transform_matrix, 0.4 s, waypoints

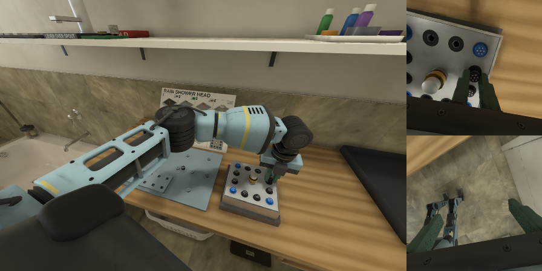R 315 -386 316, 0 0 -100, 0 -100 0, 110. L 566 13 97, 6 2 -100, 22 -97 0, 16. Base. Head 32 36. Camera 162 46 521, 69 43 -59, 53 -85 0
right matrix: 1.000 0.001 0.000 0.315 0.001 -1.000 0.000 -0.386 0.000 0.000 -1.000 0.316; gripper: 0.110
left matrix: 0.973 0.224 0.058 0.566 0.223 -0.975 0.016 0.013 0.060 -0.003 -0.998 0.097; gripper: 0.016
base: 0.000 0.000 0.000
head: 0.559 0.627

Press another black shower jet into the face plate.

left matrix: 0.973 0.226 0.057 0.566 0.225 -0.974 0.016 0.013 0.059 -0.002 -0.998 0.085; gripper: 0.000
